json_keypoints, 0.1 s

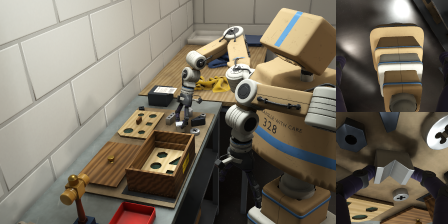R 140 -554 43, 37 7 -93, 22 96 16, 43, tips 0 -29 145, 0 30 146. L 345 35 147, 0 0 -100, 0 -100 0, 126, tips 0 75 146, 0 -74 147. Camera 925 590 815, -48 -75 -45, -83 56 -6
{"right": {"points": [96.3, -562.4, 154.7, 133.4, -584.0, 38.3, 147.1, -523.7, 48.4], "thumb": [0.0, -29.4, 145.4], "index": [0.0, 29.8, 145.8]}, "left": {"points": [344.8, 34.4, 267.1, 344.6, -38.4, 146.9, 344.6, 107.7, 147.2], "thumb": [0.0, 74.6, 146.0], "index": [0.0, -74.0, 146.6]}}

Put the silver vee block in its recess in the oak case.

{"right": {"points": [95.8, -562.2, 160.4, 134.6, -576.8, 45.3, 145.1, -530.6, 53.0], "thumb": [0.0, 6.4, 129.4], "index": [0.0, -20.0, 119.0]}, "left": {"points": [344.8, 34.7, 267.0, 344.7, -38.2, 147.0, 344.4, 107.9, 147.1]}}
